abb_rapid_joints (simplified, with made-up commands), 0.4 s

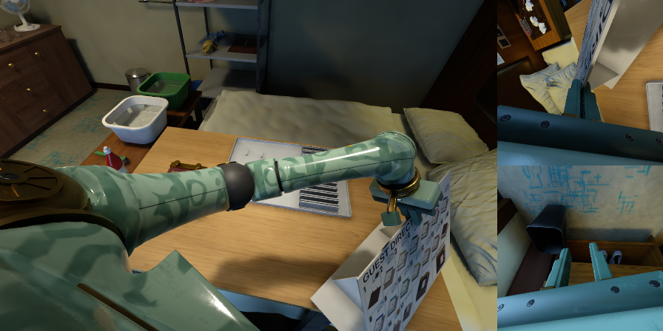R joints -22 23 -26 47 137 33 -72, 23 -443 596, 10 -41 -91, 79 59 -18, 30. L joints 53 6 -52 79 75 -85 70, 534 -66 1055, 26 -53 -81, 18 85 -50, 3. Torso joints 463. Base. Head 39 46. Camera 93 50 1502, 54 44 -72, 63 -78 0
T_ROB_R: MoveAbsJ [-21.8,22.9,-26.1,47.4,136.7,33.0,-72.1], v10, fine, tool0;
T_ROB_R: g_MoveTo 29.8;
T_ROB_L: MoveAbsJ [52.7,6.1,-51.6,79.3,74.6,-85.4,70.0], v10, fine, tool0;
T_ROB_L: g_MoveTo 2.8;
Set_torso [463.4];
Set_base [0.0,0.0,0.0];
Set_head [39.0,45.9];

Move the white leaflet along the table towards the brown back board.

T_ROB_L: MoveAbsJ [52.0,13.5,-49.4,82.0,91.7,-90.9,50.7], v150, fine, tool0;
T_ROB_L: g_MoveTo 0.0;
Set_head [38.9,46.0];
